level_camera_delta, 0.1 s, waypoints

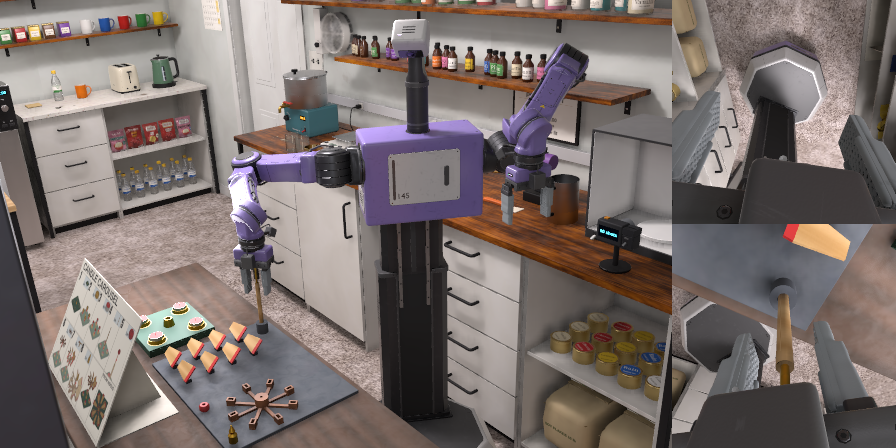R -265 845 1645, 0 100 0, -95 0 30, 45. L 414 630 1529, 0 100 0, -94 0 -34, 94. Base. Camera 987, -2 38 93, 100 7 0

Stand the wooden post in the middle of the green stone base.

R500499500500500500501 L500500499 B500500500
